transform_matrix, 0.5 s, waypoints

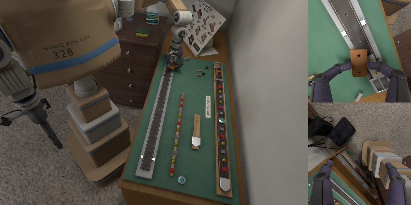R 307 -236 214, 0 1 -100, -100 1 0, 126, tips 0 -74 146, 0 74 147. L 174 524 49, 0 0 -100, -98 -22 0, 32, tips 0 24 129, 0 -24 130. Base. Camera 772 -194 757, -47 45 -76, 65 76 4
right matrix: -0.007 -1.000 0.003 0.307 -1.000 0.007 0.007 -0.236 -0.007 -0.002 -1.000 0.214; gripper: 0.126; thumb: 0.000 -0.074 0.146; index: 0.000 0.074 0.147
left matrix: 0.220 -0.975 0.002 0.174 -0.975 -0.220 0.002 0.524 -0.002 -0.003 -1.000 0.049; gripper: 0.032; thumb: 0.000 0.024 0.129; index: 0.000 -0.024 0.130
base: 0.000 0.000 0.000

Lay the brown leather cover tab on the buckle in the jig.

right matrix: -0.007 -1.000 0.003 0.307 -1.000 0.007 0.008 -0.236 -0.008 -0.003 -1.000 0.214
left matrix: 0.607 -0.795 -0.007 0.133 -0.795 -0.607 0.003 0.536 -0.007 0.004 -1.000 0.043; gripper: 0.017; thumb: 0.000 0.023 0.129; index: 0.000 -0.021 0.128
